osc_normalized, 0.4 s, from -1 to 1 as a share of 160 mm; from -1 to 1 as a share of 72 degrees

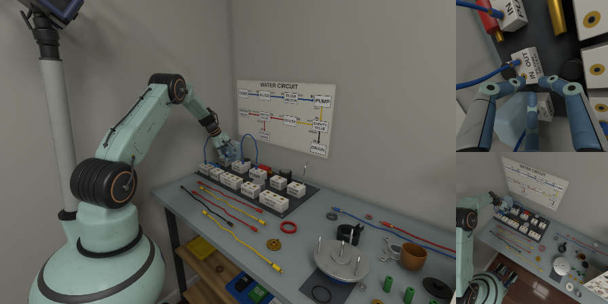R 628 236 95, 40 -20 -89, -55 73 -41, 24, tips 0 -20 147, 17 10 147, -17 10 147. Base. Camera -147 -632 590, 61 70 -38, 74 -67 -5

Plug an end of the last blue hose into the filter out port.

[-0.054, -0.025, 0.020, 0.024, 0.005, -0.055, 0.66, 0.000, 0.000, 0.000, 0.000, 0.000, 0.000, 0.000, 0.000, 0.000, 0.000, 0.000, 0.000]
